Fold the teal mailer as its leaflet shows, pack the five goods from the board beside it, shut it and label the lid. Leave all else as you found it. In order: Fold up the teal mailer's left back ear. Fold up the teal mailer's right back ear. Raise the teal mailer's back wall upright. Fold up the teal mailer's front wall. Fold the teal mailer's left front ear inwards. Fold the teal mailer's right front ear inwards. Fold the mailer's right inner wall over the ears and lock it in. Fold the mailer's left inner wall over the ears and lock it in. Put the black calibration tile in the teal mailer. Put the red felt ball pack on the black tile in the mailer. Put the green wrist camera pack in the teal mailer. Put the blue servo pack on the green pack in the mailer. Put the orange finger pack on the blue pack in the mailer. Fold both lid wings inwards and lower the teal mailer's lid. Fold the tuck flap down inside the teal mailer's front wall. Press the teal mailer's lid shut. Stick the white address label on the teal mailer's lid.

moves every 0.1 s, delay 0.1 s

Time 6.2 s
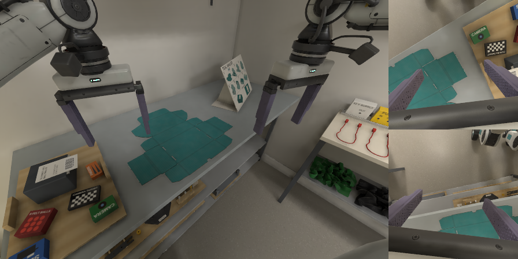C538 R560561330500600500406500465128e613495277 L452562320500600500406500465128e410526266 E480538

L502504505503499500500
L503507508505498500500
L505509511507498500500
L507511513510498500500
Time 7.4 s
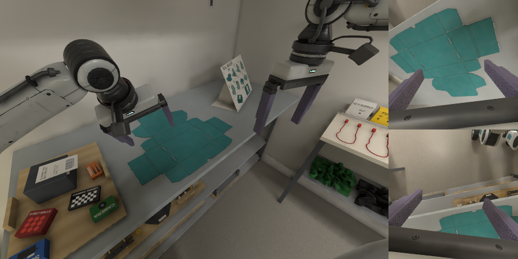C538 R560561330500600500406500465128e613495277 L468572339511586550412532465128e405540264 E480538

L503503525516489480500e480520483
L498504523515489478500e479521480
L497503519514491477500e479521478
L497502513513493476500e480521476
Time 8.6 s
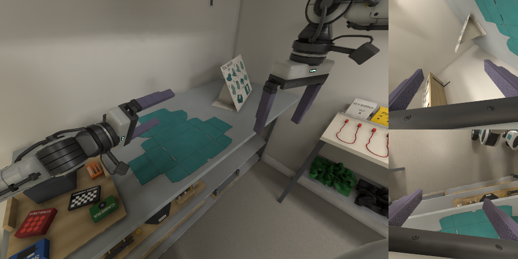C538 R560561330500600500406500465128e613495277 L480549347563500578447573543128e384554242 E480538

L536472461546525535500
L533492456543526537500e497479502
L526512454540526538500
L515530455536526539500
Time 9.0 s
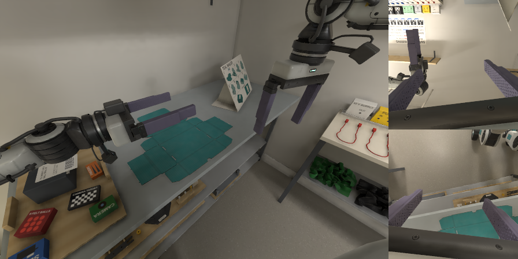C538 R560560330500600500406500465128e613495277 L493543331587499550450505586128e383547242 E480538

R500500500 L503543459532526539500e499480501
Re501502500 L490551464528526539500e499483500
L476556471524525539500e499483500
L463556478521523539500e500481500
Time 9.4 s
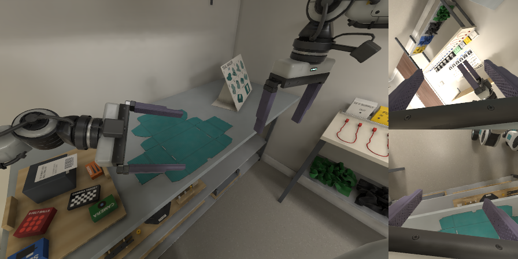C538 R561560330500600500406500465128e613495277 L492562314591535521501446584128e382538242 E480538

L452554484517522538500e499482498
L443547490513520536500e500485499
L438539494510517534500e499485497
L436530496508515533500e500485498
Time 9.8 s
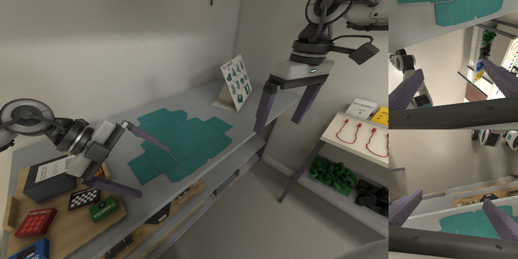C538 R561561330500600500406500465128e613495277 L470584308564576510557444560128e381532241 E480538

L436521498506513531500e501486499
L439514500503511528500e501488499
L443508500502509524500e501489499
L450504499501507521500e501491499
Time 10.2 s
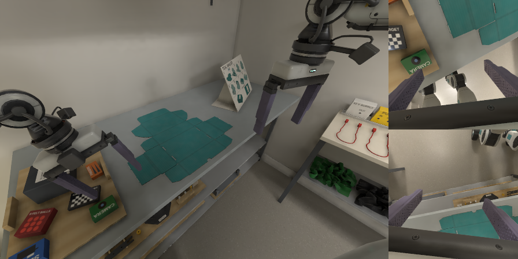C538 R560561330500600500406500465128e613495277 L439593307524597508588475541128e381525239 E480538

L457500499500505518500e501491499
L465498500499504515500e501494500
L473497500500503512500e501495500
L481497500500502508500e500497499
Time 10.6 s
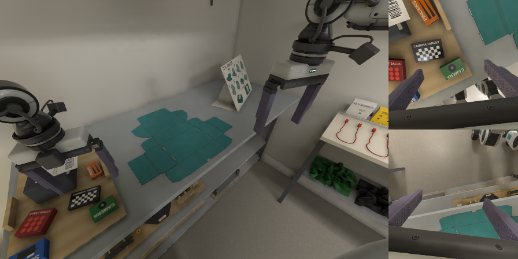C538 R560561330500600500406500465128e613495277 L424593307504600507593494535128e381523239 E480538

L489498500500500505500
hold
hold
hold
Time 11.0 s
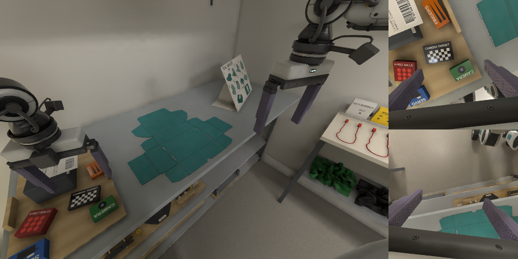C538 R560561330500600500406500465128e613495277 L420592307497600507594500535128e381522239 E480538

hold
R501500500500501501500
R502500500500503502500
R503500500500506503500
R503500500501509504500
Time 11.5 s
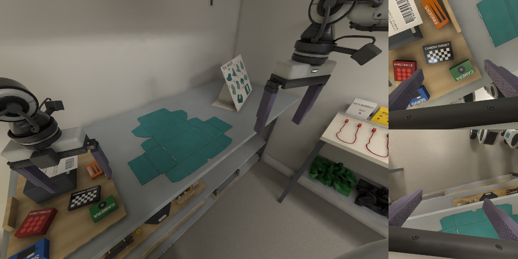C538 R561561330498600500405498468128e614496276 L421592307497600507594500535128e381522239 E480538

R503500501501510506500e509507492
R504501501500512507500
R503501500499514508500
R502502500499516510500e515517490 L500500500
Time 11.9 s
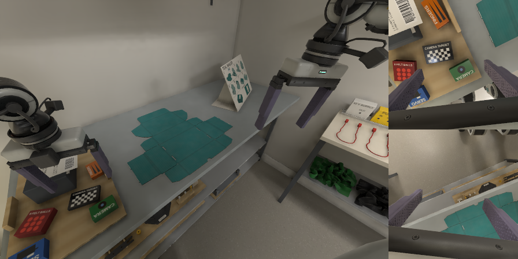C538 R563561330489599502402489484128e618499273 L421592307497600507594500535128e381522239 E480538

R500503500499517512500
R497504500498518513500
R493504501496518514500e513525493
R489504501494518515500e511526495
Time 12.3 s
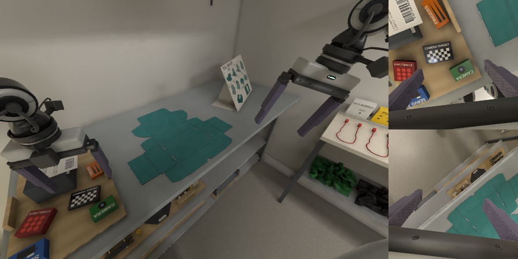C538 R562562331471596505405471511128e626510269 L421592307497600507594500535128e381522239 E480538

R484503501493518516500e510531498
R478503500492517517500e508536501
R473502500490517518500e505538504
R470502500487517517500e501537510
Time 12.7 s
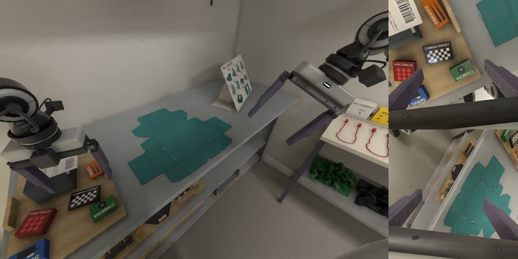C538 R554564331449586505422452539128e630523268 L421592307497600507594500535128e381522239 E480538

R467503500483517516500e496537514
R463504500480516514500e492536519
R459503499479515512500e486533524
R455501497478514509500e482527527
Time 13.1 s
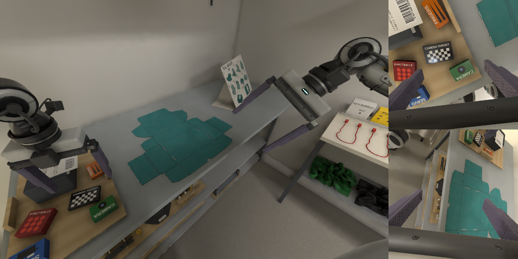C538 R536565331430571498450453573128e627543277 L421592307497600507594500535128e381522239 E480538

R458506495475514504500e481521526
R466513496474516499500e481512524
R473519498474517494500e482507522
R475520498475517491500e481505522
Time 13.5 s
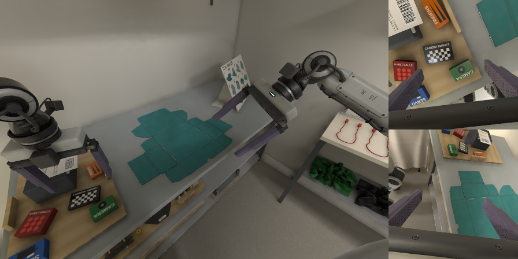C538 R522569329428569489467481593128e620549285 L421592307497600507594500535128e381522239 E480538

R475519497476518489500e480501522
R476519496478518487500e478500522
R478519496481518485500e477496522
R480518496483518484500e479491520
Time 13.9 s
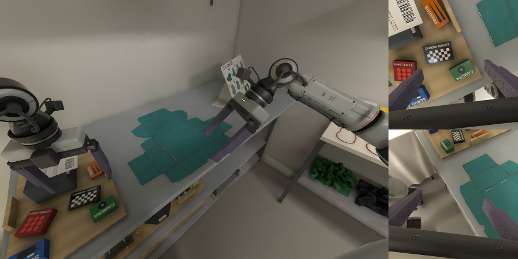C538 R511578328437576481493519598128e611551295 L421592307497600507594500535128e381522239 E480538

R482516497485519484500e480489518
R485515498488519483500e478487518
R488515499491519483500e479486516
R490514501493520483500e480483514
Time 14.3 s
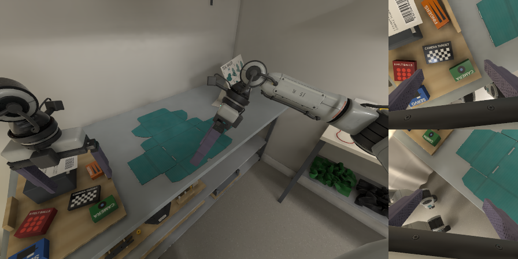C538 R503585326454587480532537587128e599544306 L421592307497600507594500535128e381522239 E480538

R493512503495520484500e481482512
R496510505498520484500e480483511
R499509507499519485500e482482510
R501507508501518487500e483480507
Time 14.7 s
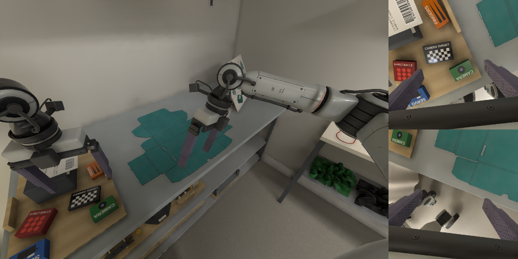C538 R501591328469594486561531573128e592539310 L421593307497600507594500535128e381522239 E480538

R502505509502518488500e484483506
R503504510503517489500e487483504
R505503510504515490500e488482503
R505502510505514491500e490485502
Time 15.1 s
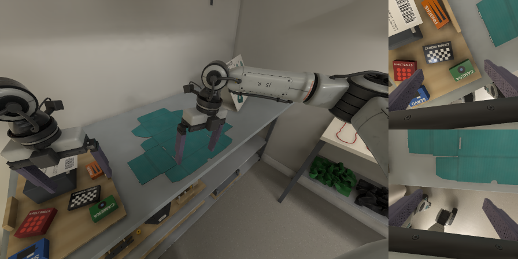C538 R502592332484599495582516555128e585530313 L421592307497600507594500535128e381522239 E480538

R505500509505512493500e489487502
R505500508504510494500e492489501
R504499507503509496500e495491500
R503499506503507497500e495493500
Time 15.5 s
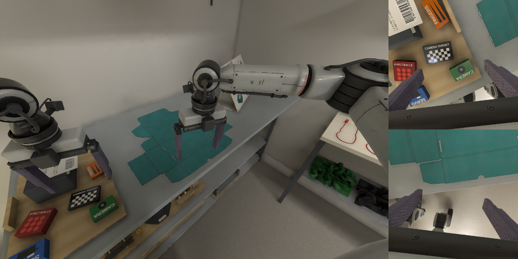C538 R504593336495600504592503540128e581525313 L421593307497600507594500535128e381522239 E480538

R502500504502504498500e496494500
R501500502501502499500e498497500
hold
hold
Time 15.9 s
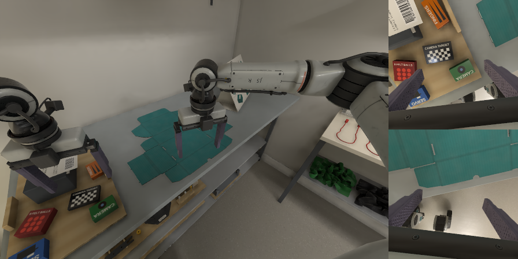C538 R505592338497600506594500534128e579522313 L421592307497600507594500535128e381522239 E480538

hold
B500500498
B500500491
B500500483
B500500474
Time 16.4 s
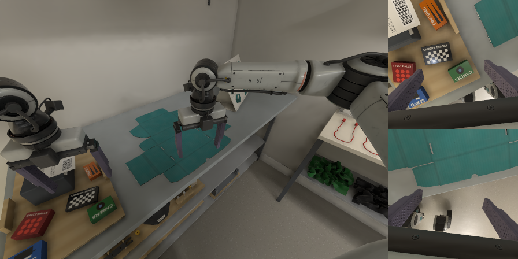C538 R505592338497600506594500535128e579522314 L421592307497600507594500535128e381522238 E480538

R501500500 B500500465
L501500500500501500500 B500500457
B500500451
L501500501 B500500444
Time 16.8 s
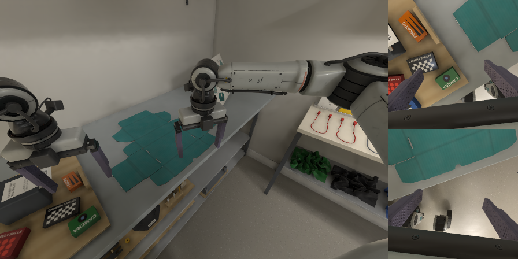C538 R505592337497600506594500535128e578522315 L421592307497600507594500534128e381522237 E480538

B500500438
R501500500 B500500432
B500500428
B500500424
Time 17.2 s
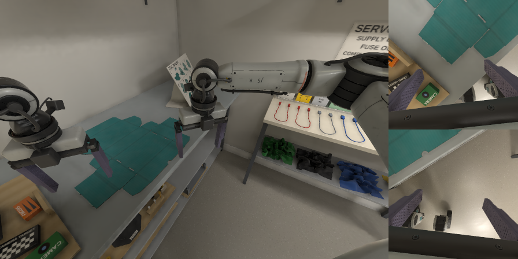C538 R505592337497600506594500535128e577522315 L421592307498600507594500534128e381522236 E480538

B500500421
B500500419
L501500500500500500500 B500500419
B500500419
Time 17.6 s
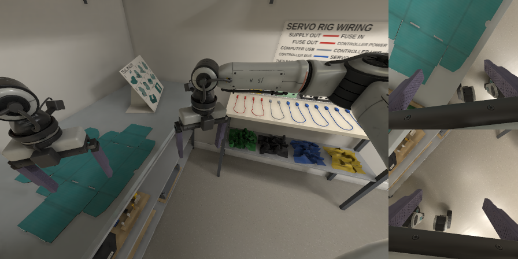C538 R505592337497600506594501535128e577522315 L421592307497600507594500534128e381522235 E480538

B500500420
B500500422
B500500424
B500500428
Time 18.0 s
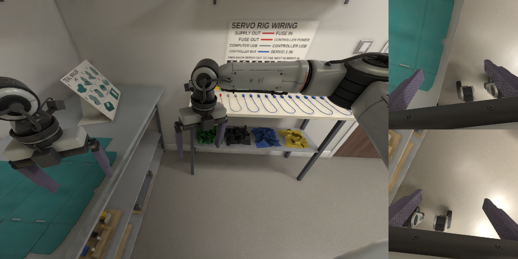C538 R505592337497600506594501535128e577522315 L421592307497600506594500534128e381522236 E480538

B500500433
B500500439
B500500444
L499499500 B500500451
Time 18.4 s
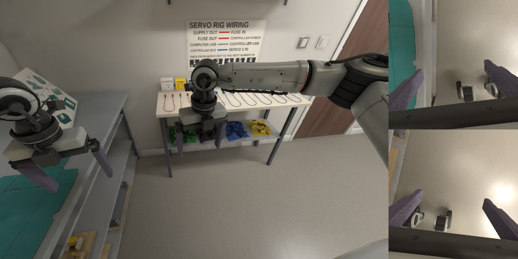C538 R505592337497600506594501535128e578522315 L421592307497600506594500534128e381522237 E480538

B500500459
L499500499 B500500467
R499500500 B500500475
B500500483
